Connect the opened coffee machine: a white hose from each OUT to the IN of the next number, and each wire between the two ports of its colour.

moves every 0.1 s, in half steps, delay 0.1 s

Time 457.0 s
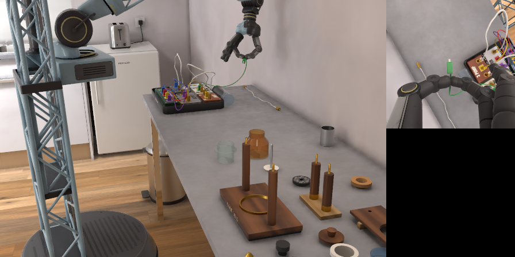C520 R557591747483594470407495538000t500489659i530595676m500507662r470595676e492484693

R435452600511562490500e468460516
R433452599510560489500e465458517
R433452599508560488500
R431452598506560487500
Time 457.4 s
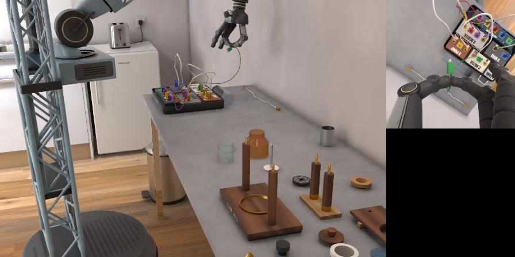C520 R544581768481597484432498573000t500489659i530595676m500507662r470595676e485475698

R426458595506560487500
R418468589506556487500
R404482576507548486500
R390498563505542485500
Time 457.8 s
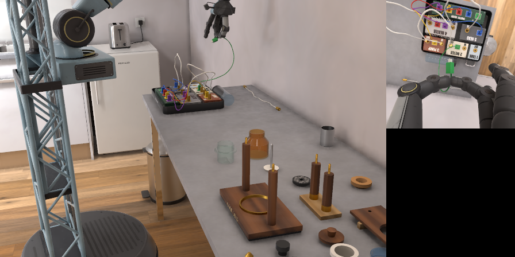C520 R529572788486599495468500595000t500489659i530595676m500507662r470595676e473465704

R381510554505538485500
R379518549505536485500
R378520546505534485500
R379522540503534484500
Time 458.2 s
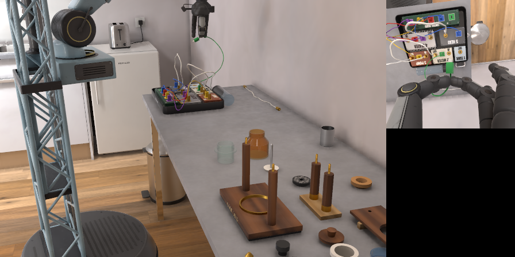C520 R506574800497600501496499600000t500489659i530595676m500507662r470595676e457453709

R384530529502528481500
R389540514501524479500e418472532
R399550498500518478500e440482523
R406556484498514477500e460492519
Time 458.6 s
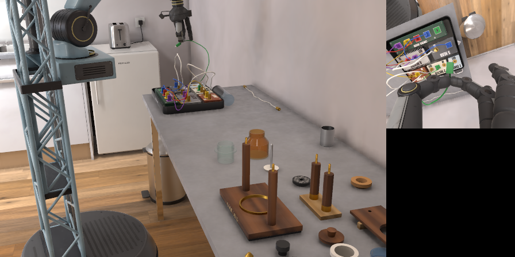C520 R482580807510599502517496598000t500489659i530595676m500507662r470595676e440446716

R412562476499510475500e473500520
R413566474499508475500e475506528
R417568474497508474500e479516539
R434572475497508474500e485530550
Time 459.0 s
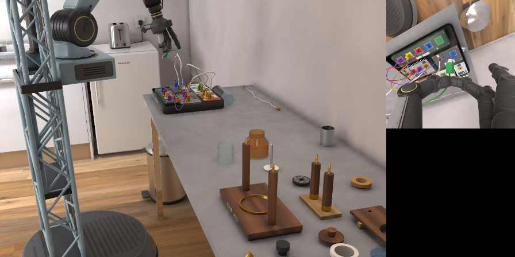C520 R464593802528596500524493597000t500489659i530595676m500507662r470595676e433445721

R451578477498508472500e476538564
R476582475499508471500e464544576
R500586478499506471500e459554582
R516578481499504475500e467554573
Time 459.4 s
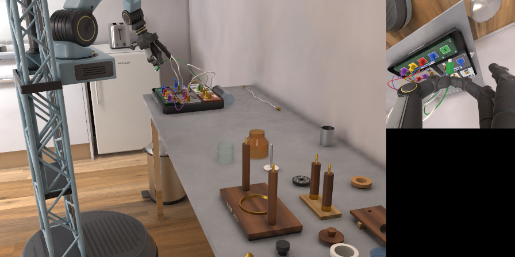C520 R454608797545589496528490595000t500489659i530595676m500507662r470595676e428452733

R523560484499502479500e477548558
R519538489501502485500
R512524494500502491500
R508512497500500496500t500507495m500487492r500499500
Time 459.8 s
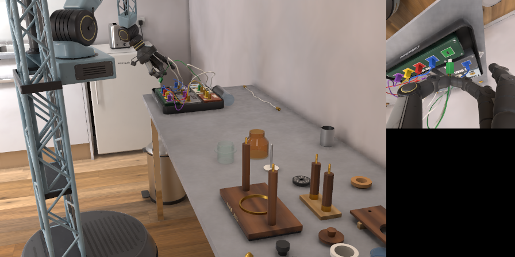C520 R457621794558581494528486595000t500489659i530595676m500507662r470595676e423462746

Rt500505497i500499501m500491495
Ri500501500m500492495r500501500
hold
Ri500502499r500502499
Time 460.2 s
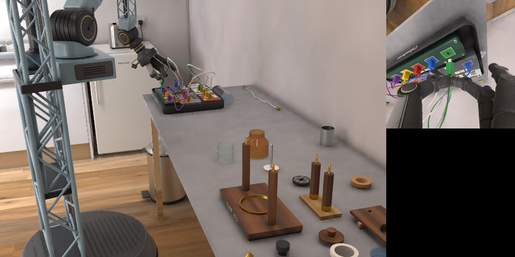C520 R458623794559580494528486595000t500489659i530595676m500507662r470595676e422464747

Ri500502499
R499506502496500498500r500502499
R496516503492502498500
R495522502487502498500
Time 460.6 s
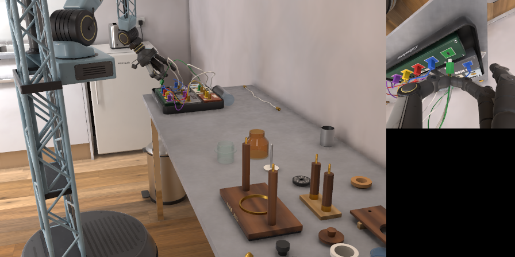C520 R458624794560580493528487595000t500489659i530597675m500507662r470597675e422464748

R497520501489500499500
R500516500494500499500
R505510498
R508508497
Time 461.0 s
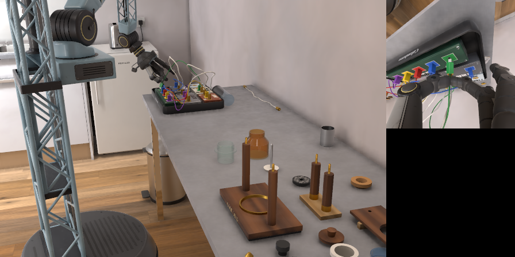C520 R458628794560579488529493596000t500489659i530597675m500507662r470598675e423469752

R508506497
R505504498
R503504499
hold
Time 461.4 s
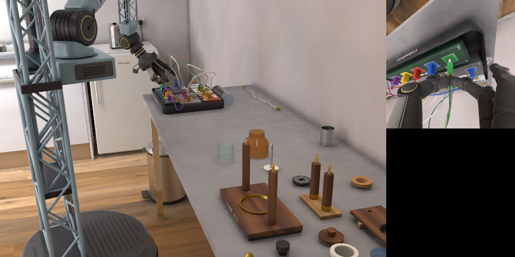C520 R459629794560579488529493596000t500489659i530597675m500507662r470598675e423470752

R500502500
R499500502501500503500
R497500501501500507500
R500498500502498514500
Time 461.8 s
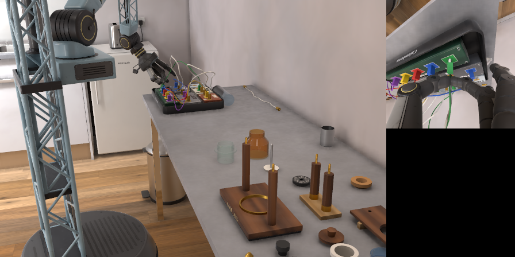C520 R459629794559579488529493596000t500489659i530597675m500507662r470598675e423471752

R500498500504498524500
R500498500506498529500m500491495r500499500
R501498498506498529500i500499500m500490494r500498501
R498498499506498529500t500506496i500499501m500489493r500498501
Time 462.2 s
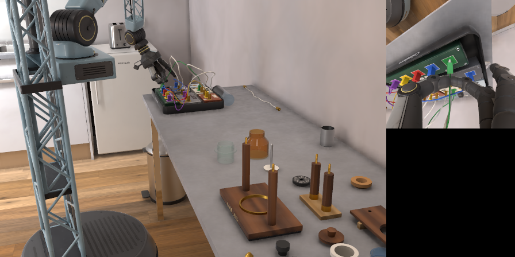C520 R458629794546588491528495596000t500489659i530597675m500507662r470597675e431467747

R497500501506500529500t500507496i500499501m500488493r500498501
R500500500506500529500t500508495i500499501m500487492
R500502500504500529500m500486491
R500502500505500527500i500499500
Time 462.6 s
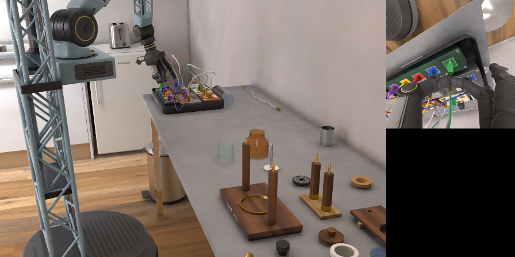C520 R458629795528596495528497596000t500489659i530596676m500507662r470595676e443465738

R500502500506500525500
R500502500505500522500
R500502500503500521500
R499504502504500520500
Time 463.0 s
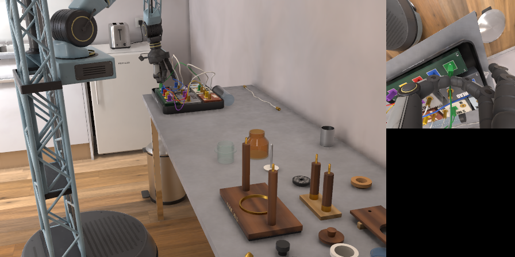C520 R457629795512599498528499596000t500489659i530595676m500507662r470595676e455467730

R500504500504500520500
R498504499504500520500
R500502500503500517500
R500494500501494512500
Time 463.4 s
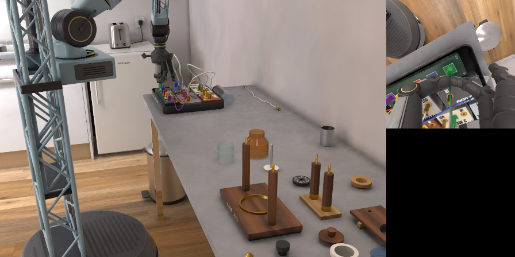C520 R456629795499600501528500596000t500489659i530595676m500507662r470595676e466471723

R498480499500486504500e524506474
R499476502500474500500m500487492r500499501e514500480
R501482503497464496500m500486491e506500492
R501490507496458494500r500499500e502504505
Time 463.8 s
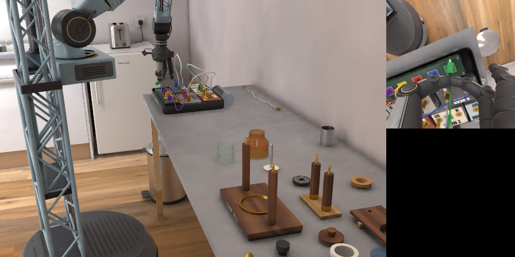C520 R456626795496600500515500599000t500489659i530595676m500507662r470595676e471472718

R501496507497452492500
R503498508498450490500
R503500508498450490500
R500500509498450490500
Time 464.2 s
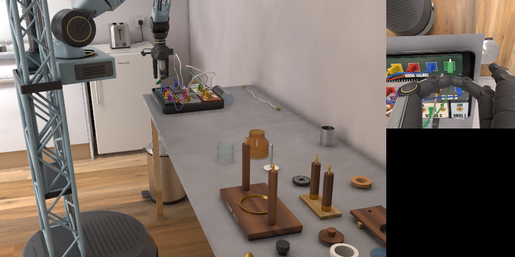C520 R457625797502600498481502598000t500489659i530595676m500507662r470594676e471473719

R501498507500450491500
R501498507503450490500e497500501
R501498507503450490500
R499500502507454486500
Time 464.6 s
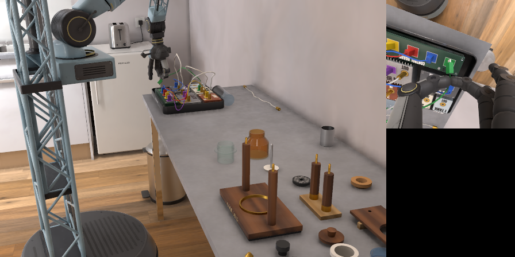C520 R457625799509600500448504585000t500489659i530595676m500507662r470594676e470473720

R495502497514458480500
R488502492518464480500e457460506
R487500494517472484500
R494500495511482490500m500487492
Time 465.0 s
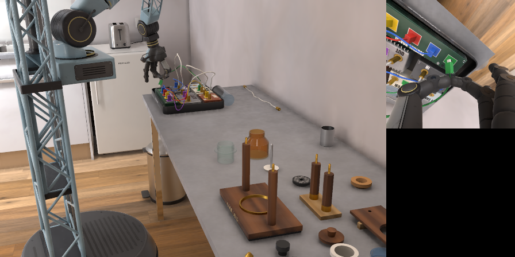C520 R456625799520597514426505567000t500489659i530595676m500507662r470594676e464468721

R495500497507490495500t500505497i500499500m500491495
R496500498504496497500i500501500m500492495r500501500
Rr500502499
Ri500502499r500502499
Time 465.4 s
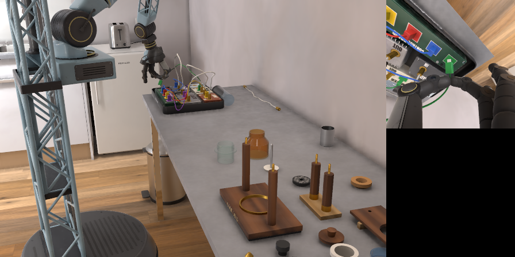C520 R455625798522596519422505562000t500489659i530595676m500507662r470595676e461465721

Ri500501499r500502499
Ri500502499
hold
Rr500501500
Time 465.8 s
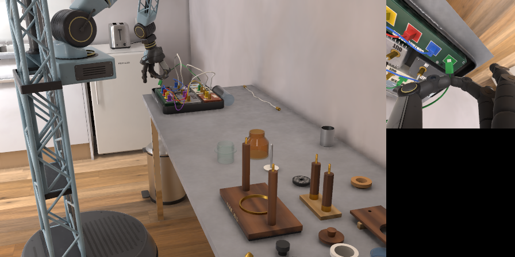C520 R455625798522596519422505563000t500489659i530597675m500507662r470597675e461465721

R500502500500492500500
R499502502502480501500
R497504505502468501500
R497504507503458504500i500499500m500491495
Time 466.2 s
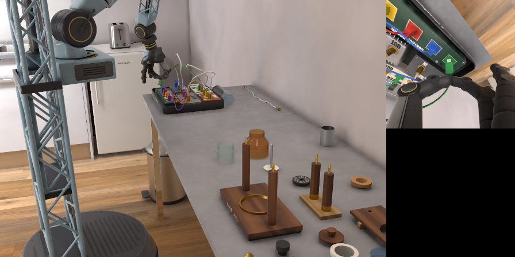C520 R455626799520596522417505555000t500489659i530598675m500507662r470598675e461465721

R496504509503452504500i500498501m500490494r500498501
R497504510503452504500t500506496i500498501m500489493
R496504509501452503500t500507496i500498501m500488493r500498501e535518477
R496506509500452504500t500508495m500487492e544524472
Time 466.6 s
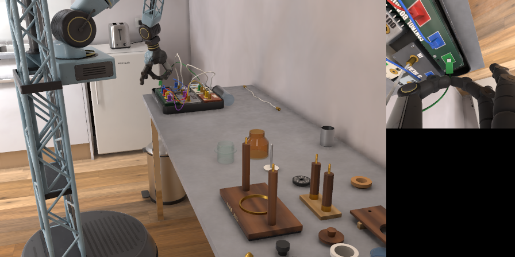C520 R454626801510595528403503525000t500489659i530596676m500507662r470596676e465466718

R499504506500458504500m500486491
R499504506501468503500r500499500
R497502505501478503500
R497502501501486503500r500499500
